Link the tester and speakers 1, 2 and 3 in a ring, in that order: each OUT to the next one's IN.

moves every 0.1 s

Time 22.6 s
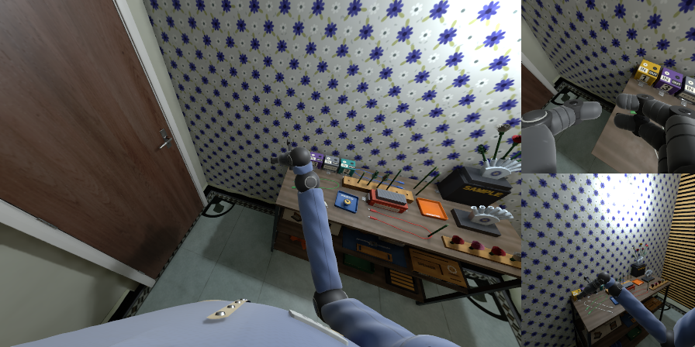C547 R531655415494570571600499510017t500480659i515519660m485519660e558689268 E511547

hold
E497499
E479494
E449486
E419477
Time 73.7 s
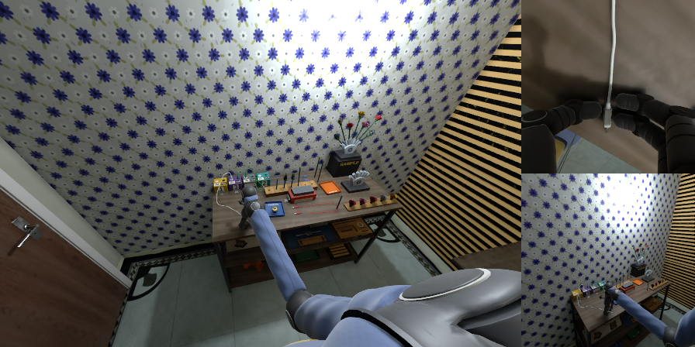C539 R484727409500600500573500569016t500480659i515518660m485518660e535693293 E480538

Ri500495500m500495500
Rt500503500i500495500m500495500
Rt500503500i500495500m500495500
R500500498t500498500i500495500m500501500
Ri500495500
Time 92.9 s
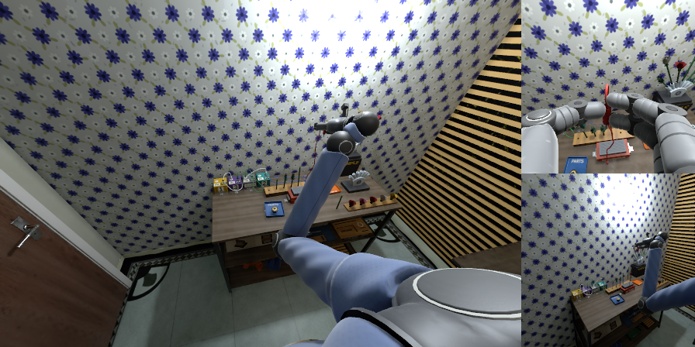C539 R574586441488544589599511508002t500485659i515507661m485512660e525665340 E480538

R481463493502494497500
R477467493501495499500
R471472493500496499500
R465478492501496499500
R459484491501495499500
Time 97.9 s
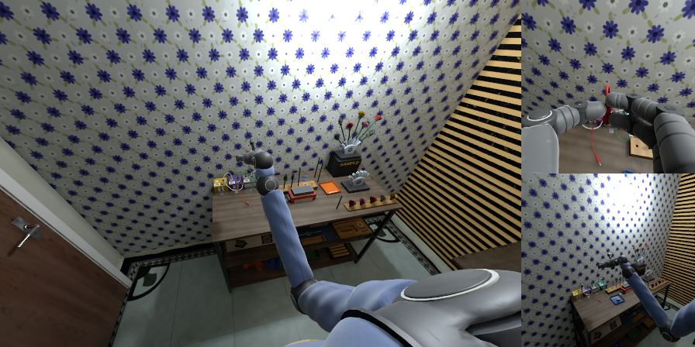C539 R484630448473543586595500530001t500485660i515506661m485512661e540690303 E480538

R509544537502504500500e497503493
R509542539503505500500
R509541540504505500500
R509542538505505500500
R509543537506505500500e506499504
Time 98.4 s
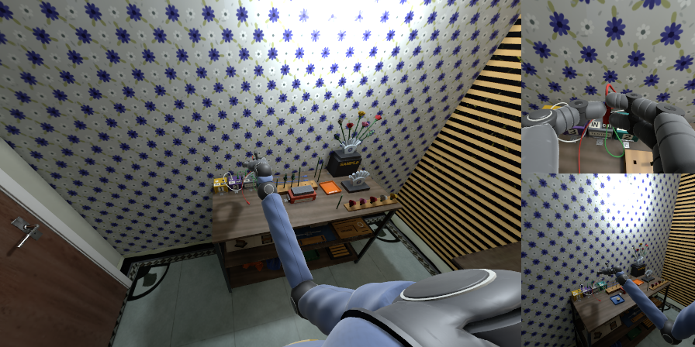C539 R490654469480539590597498523001t500485660i515506661m485512661e541690301 E480538

R509543537507506501500e505498505
R510543537510507502500e501497506
R510544536512507502500e497497507
R510544537513507502500e493495512
R510542537514507502500e490492518
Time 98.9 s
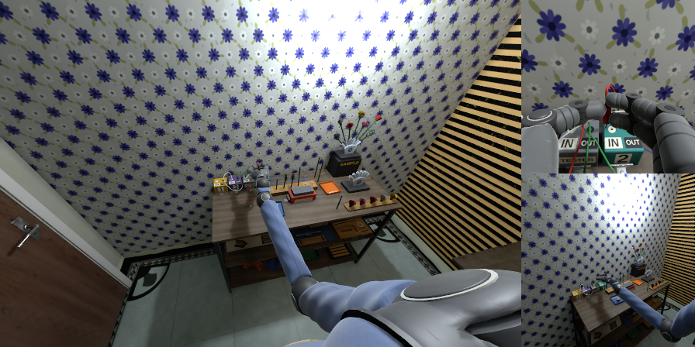C539 R495680491490521597599498511001t500485660i515506661m485512661e541689304 E480538

R508535534512506502500e489489523
R506526529509505502500e489487525
R504516522505503501500
R501508516503501500500
R500502508
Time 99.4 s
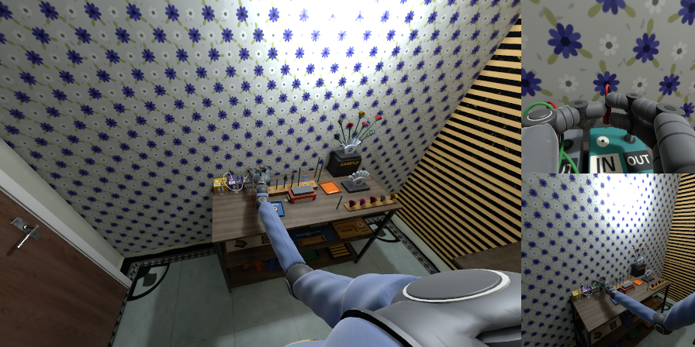C539 R499694505496507600600500504001t500485660i515506661m485512661e537684314 E480538

hold
hold
hold
hold
hold
R499498500
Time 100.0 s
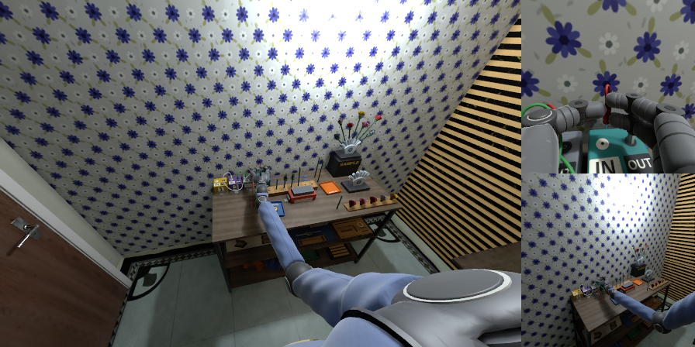C539 R499694506497507600600500504001t500485660i515506661m485512661e536684315 E480538

hold
hold
hold
R499499498
R499500496500500501500
R499501495
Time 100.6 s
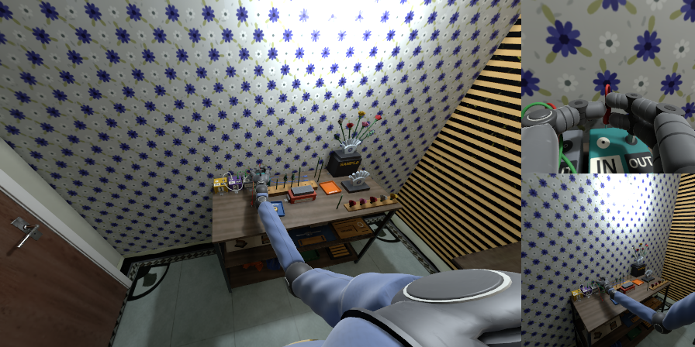C539 R499695505496507600600501504001t500485660i515506661m485512661e536684314 E480538

R499502495500500501500
R499502495
R498502494500500501500
R498502494
R499502496500500501500
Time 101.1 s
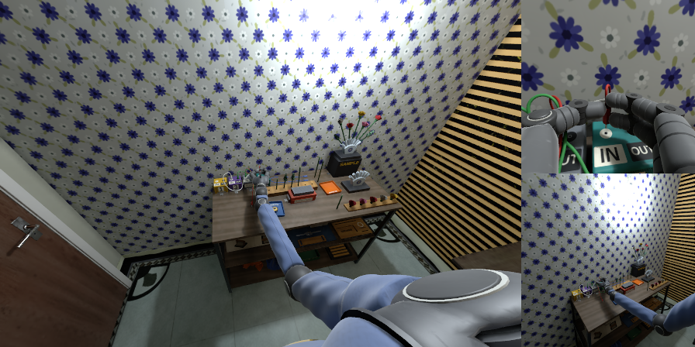C539 R498697503496507600600502504001t500485660i515506661m485512661e536685312 E480538

R499501498
R499502499
R500502499
R500502499
hold
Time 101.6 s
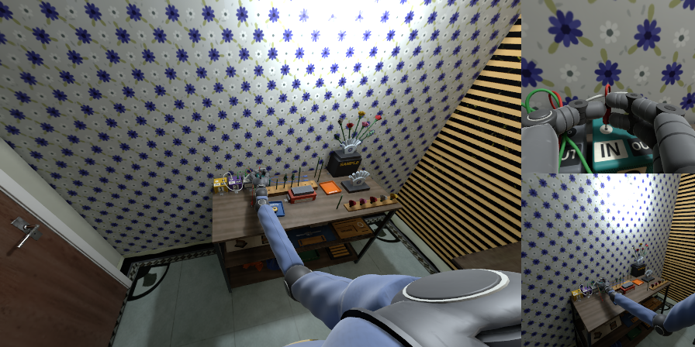C539 R498699503496507600600503504001t500485660i515506661m485512661e535685312 E480538

R499500500
R499499501
R499499500
R500500498
hold
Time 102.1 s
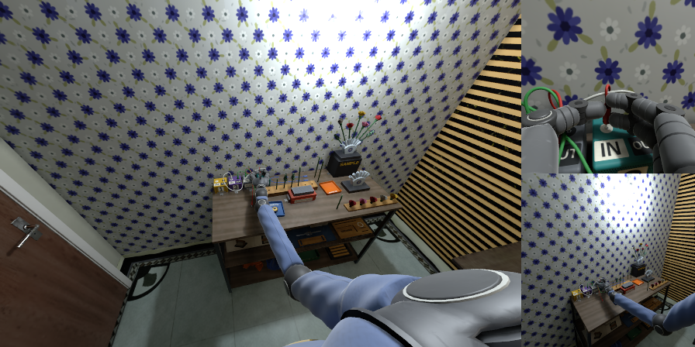C539 R498700504496507600600503504001t500485660i515506661m485512661e535685312 E480538

R500500497
R499500497
R499502497
R500504497t500525481i500480486
R500505497
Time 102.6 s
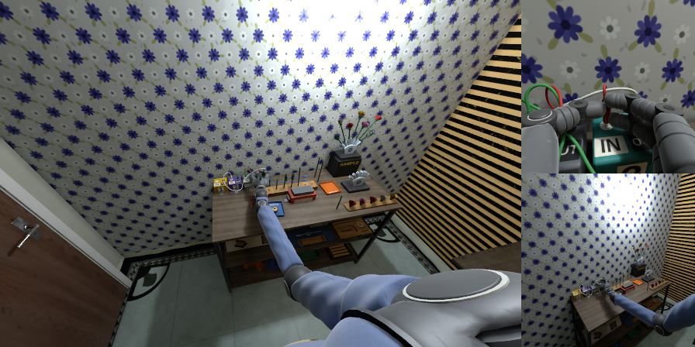C539 R498701503496507600600503504000t500485660i515504660m485512661e535685312 E480538

R500507497
R500508497
R500510498
R500511499
R500513499
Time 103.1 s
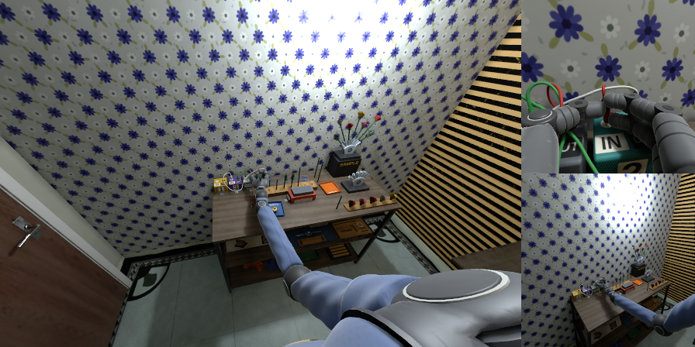C539 R498702504496506600600503504000t500485661i515503660m485511661e535685313 E480538

R500515499
R500517499
R500500500500500500500
hold
hold
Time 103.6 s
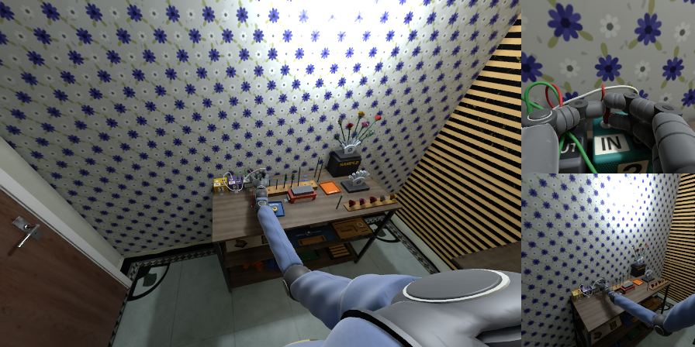C539 R498701504496506600600503504000t500485661i515502660m485511660e534685313 E480538

hold
hold
hold
R500499497500501499500t500526481m500479488
R500498497t500520486i500490491m500485491
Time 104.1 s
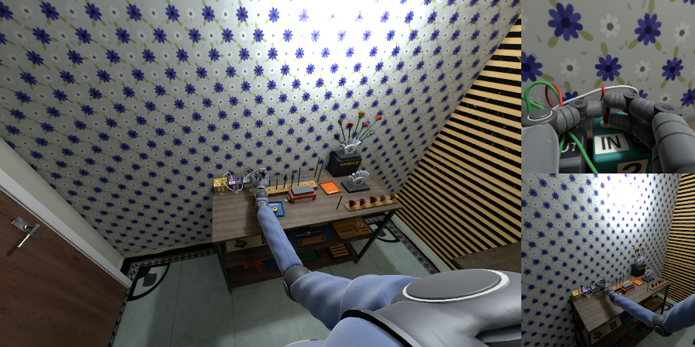C539 R498702503497507600600502503000t500485661i515502660m485511660e534685312 E480538

R500498498500500500500t500507493i500504497m500497496
Rt500498497i500513500m500505499
Rt500496498i500513500m500506500
R500497498t500495499i500512500m500506501
R498497504i500506501m500503501
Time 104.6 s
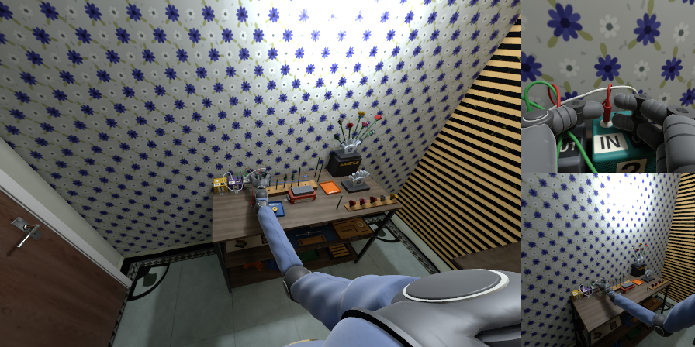C539 R499702503497507600600503503012t500482658i515516660m485516660e534685311 E480538

R498497509t500499500i500501500
R498497507
hold
Ri500499500
hold
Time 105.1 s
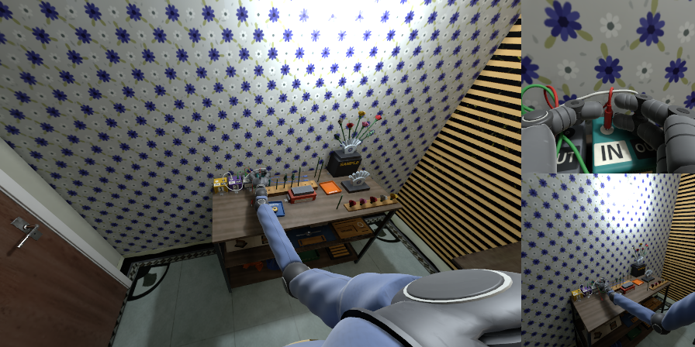C539 R498701505497507600600503503014t500481658i515517660m485517660e534684314 E480538

R500498499t500501501
hold
Rt500504500i500496500m500496500
Rt500505500i500495500m500495500
Rt500505500i500495500m500495500
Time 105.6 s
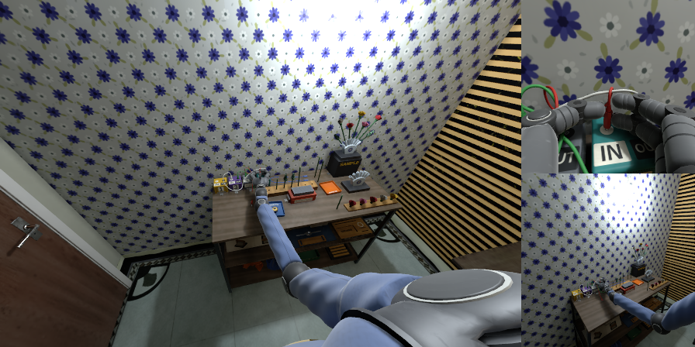C539 R498701506497507600600503503007t500485659i515514660m485515661e534684314 E480538

Rt500499499i500495500m500500499
Rt500498499i500495500m500500499
Ri500495500
Ri500495500
Ri500495500
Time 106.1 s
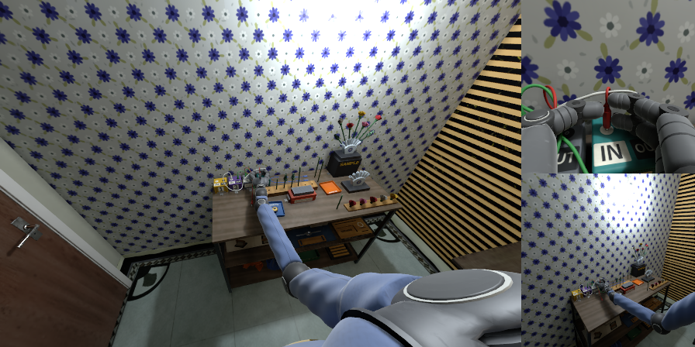C539 R498701506497507600600503503007t500483659i515508661m485515660e534684314 E480538

Ri500494500
Rt500505498i500497498m500497499
Rt500511494i500493494m500492496
Rt500513493i500492493m500490495
Rt500514492i500490493m500490495
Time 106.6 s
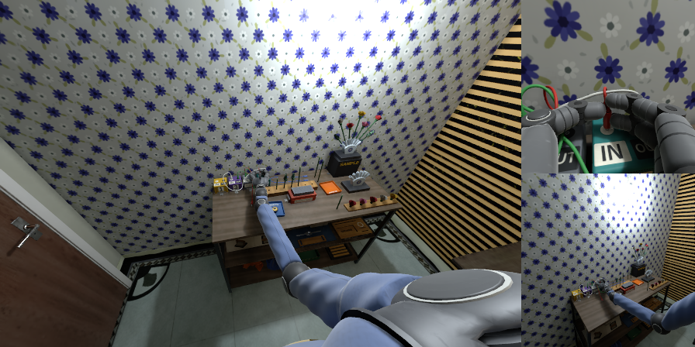C539 R498701506497507600600503503001t500486657i515505659m485513659e534684314 E480538

Rt500515492i500489493m500488494
Rt500515491i500487492m500487493
Rt500514492i500488493m500488494
Rt500512493i500490494m500489495
Rt500510495i500492495m500491496
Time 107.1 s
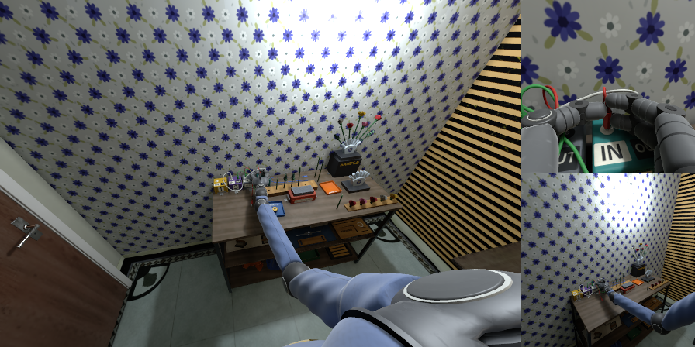C539 R498701506497507600600503503000t500487657i515505660m485513659e534684314 E480538

R500499499t500507496i500493496m500493497
R500503499t500505498i500495498m500495498
R499507499t500503499i500497498m500497499
R499510498
R500512498
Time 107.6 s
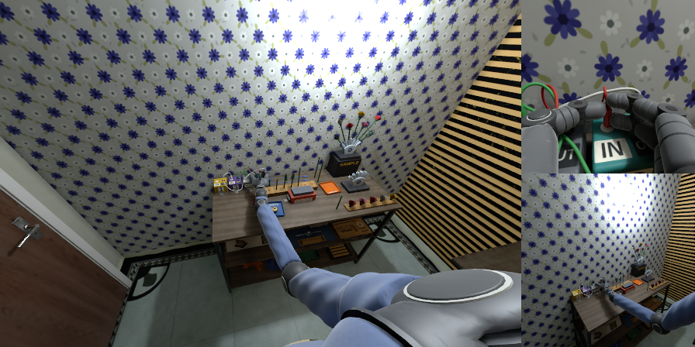C539 R498703506497506600600503503003t500485658i515507661m485514660e533683315 E480538

R500513499
R499512499
R499509500
R499511500
R499512500t500506497i500493497m500496499
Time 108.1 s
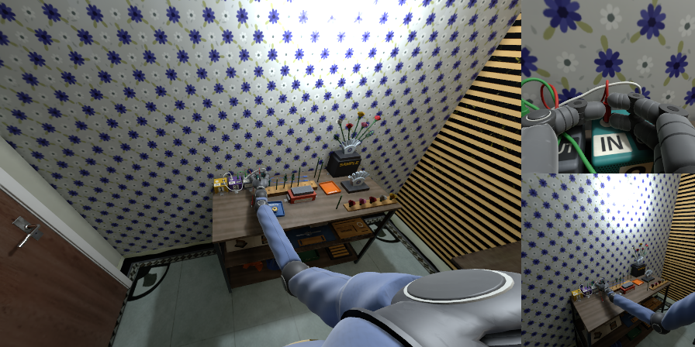C539 R498705507497506600600502503003t500485659i515508661m485513659e533683317 E480538

R499513500
hold
Rt500507496i500492496m500495498
hold
Rt500508496i500491496
hold
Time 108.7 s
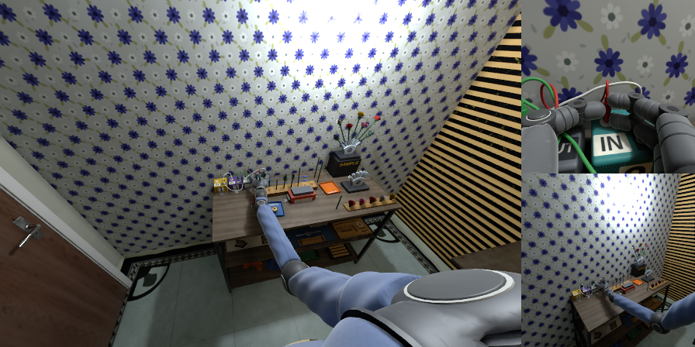C539 R498705507497507600600501503003t500485659i515508661m485512659e533683318 E480538

Rt500509495m500494497
R499512499
R500509499t500506496i500495497m500496498
R500504498t500501499i500503499m500501500
R500501497t500497500i500508500m500504501
R500498497i500509500m500505501
R500495498501503501500t500496501m500505501
